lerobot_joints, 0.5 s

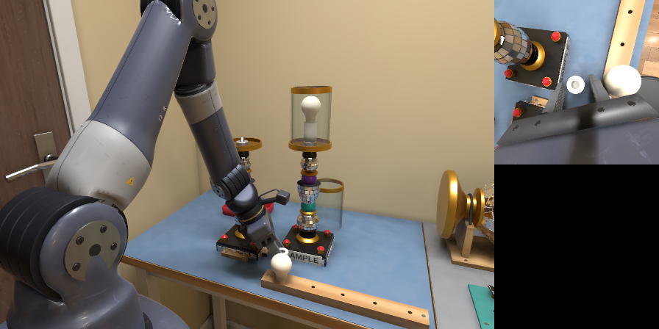R joints 3 46 109 -76 25 -52, 472 -111 37, 26 -43 -87, -87 -50 -1, 48. Torso joints 461. Base. Camera -122 -348 458, 84 45 -29, 46 -89 -4
{"j1.pos": 2.6, "j2.pos": 46.3, "j3.pos": 109.2, "j4.pos": -75.7, "j5.pos": 25.3, "j6.pos": -52.1, "grip.pos": 44, "t1.pos": 461.0, "forward.pos": 0.0, "left.pos": 0.0, "turn_left.pos": 0.0}

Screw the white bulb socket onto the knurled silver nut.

{"j1.pos": 2.6, "j2.pos": 46.2, "j3.pos": 109.3, "j4.pos": -75.5, "j5.pos": 25.3, "j6.pos": -52.3, "grip.pos": 21, "t1.pos": 461.0, "forward.pos": -0.2, "left.pos": 0.1, "turn_left.pos": 0.0}
